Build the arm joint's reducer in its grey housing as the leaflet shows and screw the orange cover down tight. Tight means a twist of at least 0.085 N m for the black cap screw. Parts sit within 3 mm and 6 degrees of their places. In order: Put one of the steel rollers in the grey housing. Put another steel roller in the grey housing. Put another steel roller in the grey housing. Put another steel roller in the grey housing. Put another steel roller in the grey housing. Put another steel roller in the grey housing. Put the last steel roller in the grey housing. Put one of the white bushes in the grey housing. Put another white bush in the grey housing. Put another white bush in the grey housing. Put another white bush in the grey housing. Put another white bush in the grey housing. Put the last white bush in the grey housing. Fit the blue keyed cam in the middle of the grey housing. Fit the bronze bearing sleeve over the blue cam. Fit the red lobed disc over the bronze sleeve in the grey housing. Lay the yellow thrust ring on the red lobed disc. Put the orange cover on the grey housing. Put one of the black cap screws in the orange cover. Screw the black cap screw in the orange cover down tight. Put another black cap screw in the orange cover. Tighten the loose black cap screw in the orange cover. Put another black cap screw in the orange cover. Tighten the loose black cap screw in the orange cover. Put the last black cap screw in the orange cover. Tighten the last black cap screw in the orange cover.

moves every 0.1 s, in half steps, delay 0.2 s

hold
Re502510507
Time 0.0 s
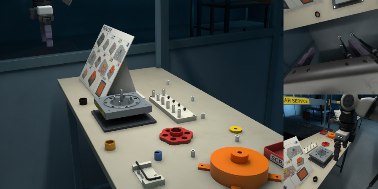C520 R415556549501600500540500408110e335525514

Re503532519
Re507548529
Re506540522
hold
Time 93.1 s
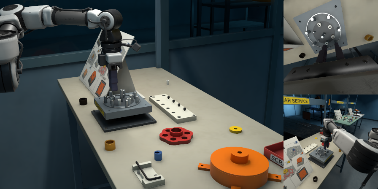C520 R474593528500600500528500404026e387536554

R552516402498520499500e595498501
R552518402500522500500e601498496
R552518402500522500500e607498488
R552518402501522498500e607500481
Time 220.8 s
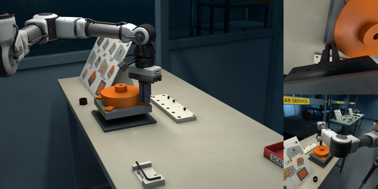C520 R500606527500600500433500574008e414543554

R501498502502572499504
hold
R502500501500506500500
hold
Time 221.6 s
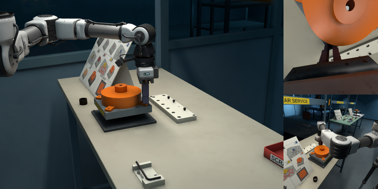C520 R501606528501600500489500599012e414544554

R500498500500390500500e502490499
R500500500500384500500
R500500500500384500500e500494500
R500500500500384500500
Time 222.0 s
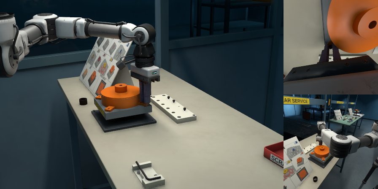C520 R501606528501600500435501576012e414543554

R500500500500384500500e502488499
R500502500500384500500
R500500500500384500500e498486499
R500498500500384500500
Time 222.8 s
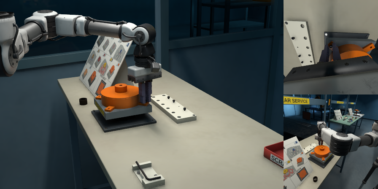C520 R501606528501600500427501432012e414540554

R500500500500384500500
R500500500500384500500e501484498
R500500500500384500500
R500500500500384500500e501486498
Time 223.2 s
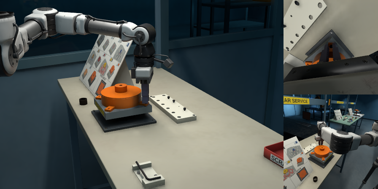C520 R501606528501600500498500400012e414538553

R500498500500384500500
R500500500500384500500e498490499
R500500500498384499500e501488498
R500500500500384500500
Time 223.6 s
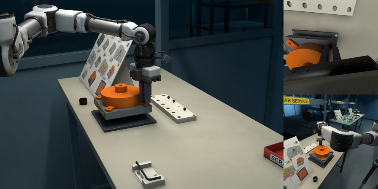C520 R501606528500600500571500429012e415536553

R500500500500384500500e503484497
R500500500500392500500
R500500500501430498500
R500500500501470498500
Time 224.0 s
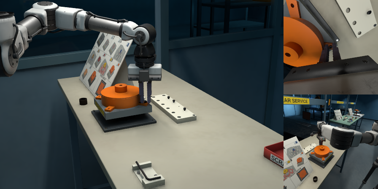C520 R501606528500600500600500502012e415533553

hold
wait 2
R500500500500502500487
hold
hold
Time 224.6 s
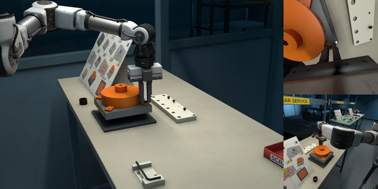C520 R501606528501600500597499524012e415532552

R500500500
R500500500500524500500
R500500500500568500500e502506501
R500500500500604500500
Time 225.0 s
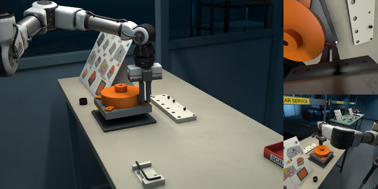C520 R501606528501600500597499523008e415533552

R500500500500618500500e499512502
R500500500500620500500
R498500499500620500500e498508501
R498500499502620501500
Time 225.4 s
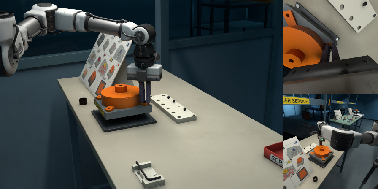C520 R501606528501600500593499464008e414535553

R498500499502620501500
R498500499501620502500e499510502
R498500501501620502500
R498500501502618501500e500504500
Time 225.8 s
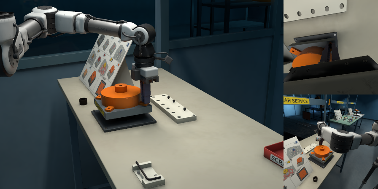C520 R501606527501600500535499406008e414538553

R498500501500618500500
R498500501502620501500e498506501
R498500501502620501500
R499500504502620501500e500502500
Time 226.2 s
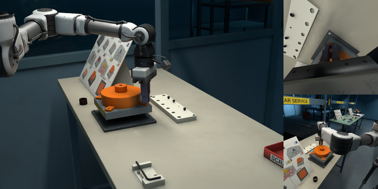C520 R501606527501600500446500416008e414540554

R499498504502620501500
R499498504502606501500
R499498504502582501500e500500500
R499498504502562501500
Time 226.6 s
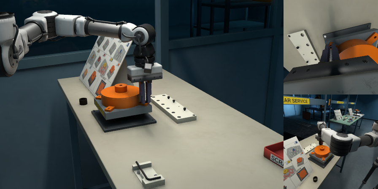C520 R501606527501600500404501474008e414541554

R499498504502554501500
R501498504502552501500
R501498504502554501500
R501498504502554501500e500496500
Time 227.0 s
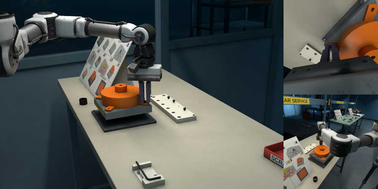C520 R500606527501600500404501528008e414542554

R501498504500554500500
R500500500500500500500
hold
hold
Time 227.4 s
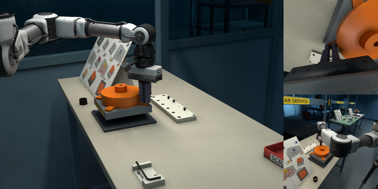C520 R500606527500600499418501557008e414543554

hold
hold
R500500500500502500500
R500500500500522500500
R500500500500544500500
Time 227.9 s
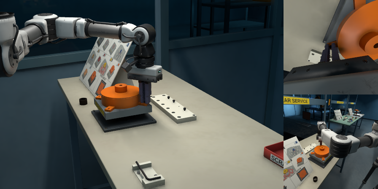C520 R500606527501600500413501549008e414543554

R500500500500558500500e500500500
R500500500500560500500
R500500500500560500500
R500500500500558500500
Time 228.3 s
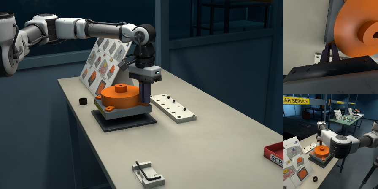C520 R500606527500600500435501576009e414543554

R500500500500558500500e500500500
R500500500500560500500
R500500500500560500500
R501500498500554500500
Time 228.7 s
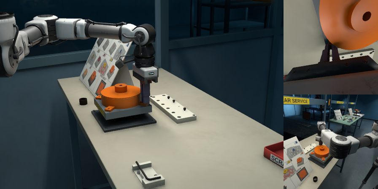C520 R500606527500600500466500594009e414544554

R501500498500536500500e500496500
hold
hold
R501500498498500499500
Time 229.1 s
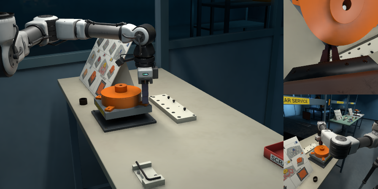C520 R500606527500600500496500600008e414545554

hold
hold
R501500498500500500510
R501500498500500500505
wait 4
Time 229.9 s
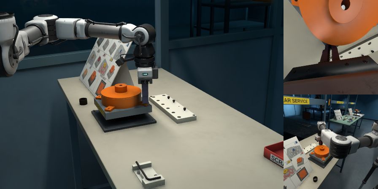C520 R500606527500600500497500600018e414544554

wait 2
R500488500500498500511
R502466501
R505450504500490500500
R509446505500476500500
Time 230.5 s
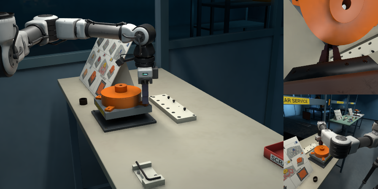C520 R500606527500600500496500600013e414544554

R517458507500464500500e514474495
R526478509500458500500e520480495
R532496513500458500500e526490495
R534506513500458500500e528500495
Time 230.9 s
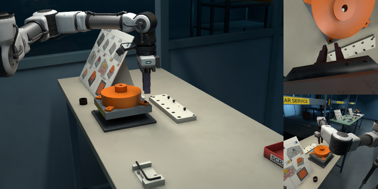C520 R502596528501600500482500598024e415539553

R534512513500458500500e528506495
R534516511500458500500e526504495
R532516511500460500500
R532516511500460500500
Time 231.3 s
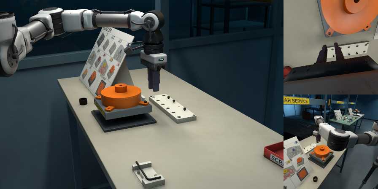C520 R509596530500600499454501589024e421538552

R532516511500458500500
R532518511502458501500
R530518512502460501500e525500492
R530518510500460500500
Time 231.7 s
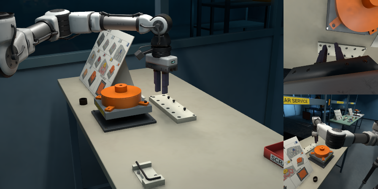C520 R515599533500600499430501572024e427540551

R532516513501458498500
R532518511500458500500
R532518511500460500500
R532518511500460500500
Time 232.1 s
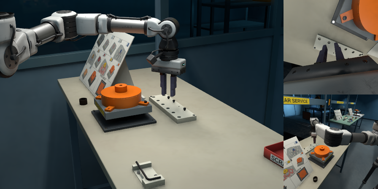C520 R522603535500600499411501546024e434542549

R534518513502458501500e528502487
R538520513502458501500
R540522513500466500500
R542528514501480498500
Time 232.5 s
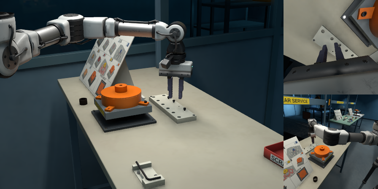C520 R528607538500600499402500522024e439543547

R532524513
R517514505
R503502503500500500500
hold
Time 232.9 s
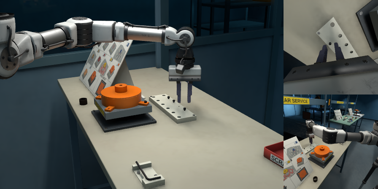C520 R536612540500600499400500505024e446546544

hold
R500514500
R498528499502500501500
R498536499
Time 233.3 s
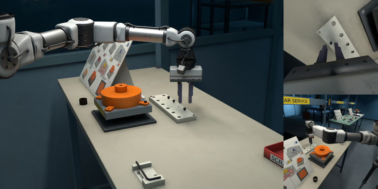C520 R536612540500600499400500505024e446547543

R498530499
R499518502
hold
R500500500
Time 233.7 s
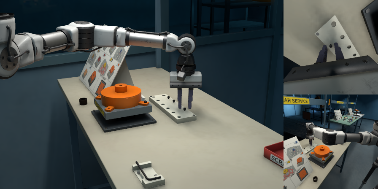C520 R536618540500600500400500505024e447550543

R501500498501500498476
Re499490502
R500500500500500500500
hold
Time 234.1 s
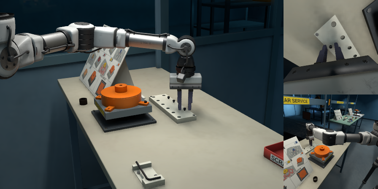C520 R536619540500600500400500505024e446550544

hold
hold
R500496500
R500484500
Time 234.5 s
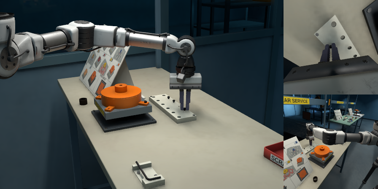C520 R536619540500600500400500505008e447549543

R498470501
R481454503500498500500
R462444504500496500500
R434442505500488500500
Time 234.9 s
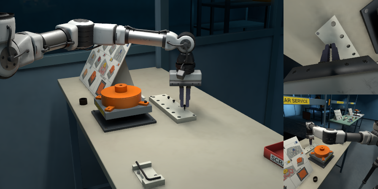C520 R536615541500600500400500505008e446548544

R415444506500478500500e419464532
R403448506500472500500e407462530
R403448506498470501500e404458523
R401448506498468501500
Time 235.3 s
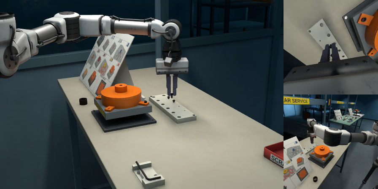C520 R522603542501600501400501495008e434542549

R401448506499466502500
R399452505499466502500
R399458505498468501500e402468500
R396464507498468501500
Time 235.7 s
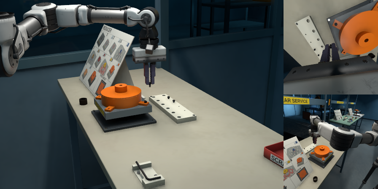C520 R502593543501600501404501473008e415534553

R394474508500468500500
R390492507500468500500e390490484
R392510508499468502500e394494479
R398526507498470501500e399506476
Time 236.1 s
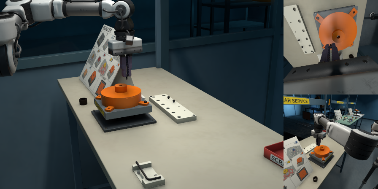C520 R481586544501600501412501452008e394529552

R411534507498474501500e411512476
R432542504500482500500
R456548502500488500500
R479552500
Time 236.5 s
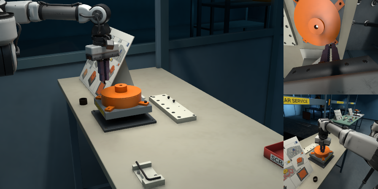C520 R462592545501600500423500436008e373530547

R492548500
R500530500
hold
hold
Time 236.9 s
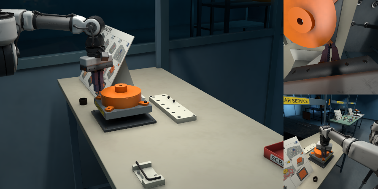C520 R458601545501600500426500433008e367535546

hold
R499502502
R499506504
R501508504
R501508502
R499508502
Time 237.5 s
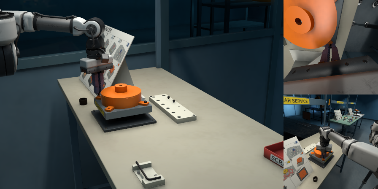C520 R458602546501600500425501433008e367536546

R499510502
R500510500
R500510500
R500508500
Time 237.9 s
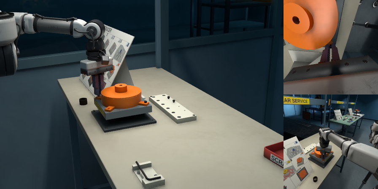C520 R458604546501600500425501433008e367537547

hold
hold
hold
R500504500500506500500
R500504500500540500500e500498500
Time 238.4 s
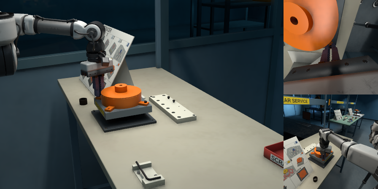C520 R458605546501600500425501433008e368538547

R500504500500580500500
R500504500500604500500e502504501
R500504500500610500500
R500504500500610500500
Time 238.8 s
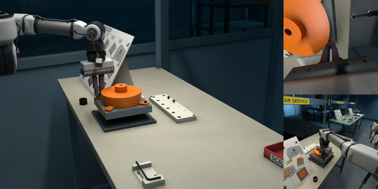C520 R458605546501600500407501463008e368538547

R500504500500610500500e502510501
R500504500500612500500
R500504500500612500500e504506501
R500504500500610500500
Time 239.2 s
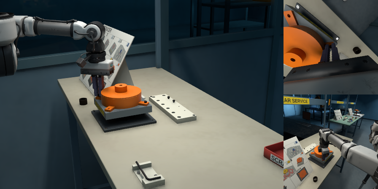C520 R458605546501600500407500537008e367540547

R502504501500604500510
R502504501500568500505
R502504501500530500500
Re498494499
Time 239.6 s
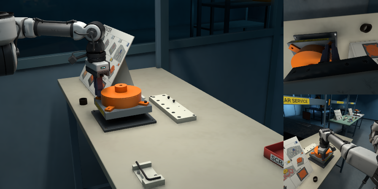C520 R458605546500600500456500590008e367541547

hold
hold
R500502500500492500500
R500502500500454500500
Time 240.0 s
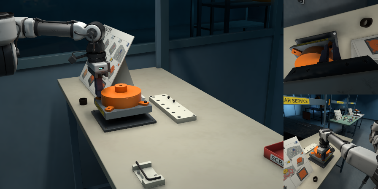C520 R458606546501600500461500592013e367541547

R500502500500412500500e500496500
R500502500499388502500
R499502502499382502500e500490500
R499502502500382500500
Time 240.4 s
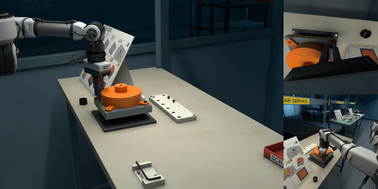C520 R458606546501600500429501570013e367541547

R499502502502382501500e504484499
R500500500500382500500
R502500499500382500500e506484500
R502500501500382500500
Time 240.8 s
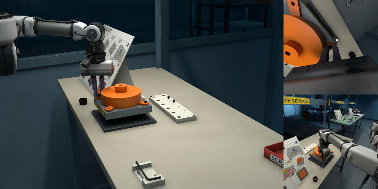C520 R457606546500600500400500496012e367539547

R500500500500384500500
R500498500500384500500e498490499
R500500500500382500500
R500500500500382500500e502484499
